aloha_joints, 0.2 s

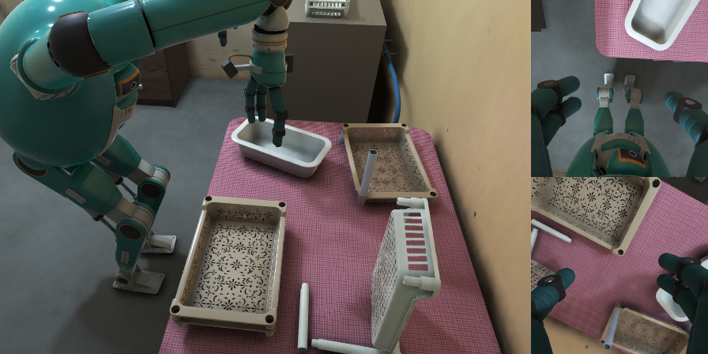R joints 147 72 -105 74 -71 102 89, 577 -333 1032, -2 -16 -99, -48 86 -13, 83, tips 0 -54 146, 12 46 147, -12 46 147. L joints 149 50 -81 94 -57 98 -12, 439 21 1064, 0 0 -100, 0 -100 0, 84, tips 0 55 146, 12 -47 147, -12 -47 147. Torso joints 356. Camera 645 -949 1475, -8 73 -68, 99 11 0
[2.597, 0.873, -1.413, 1.632, -0.996, 1.705, -0.210, 0.67, 0.000, 0.055, 0.146, 0.012, -0.047, 0.147, -0.012, -0.047, 0.147, 2.567, 1.253, -1.827, 1.288, -1.234, 1.778, 1.556, 0.66, 0.000, -0.054, 0.146, 0.012, 0.046, 0.147, -0.012, 0.046, 0.147, 0.356]

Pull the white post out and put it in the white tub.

[2.596, 0.874, -1.413, 1.632, -0.996, 1.705, -0.211, 0.54, 0.000, 0.047, 0.146, 0.012, -0.036, 0.147, -0.012, -0.036, 0.147, 2.544, 1.201, -1.824, 1.258, -1.286, 1.767, 1.407, 0.52, 0.000, -0.046, 0.146, 0.012, 0.034, 0.147, -0.012, 0.034, 0.147, 0.356]
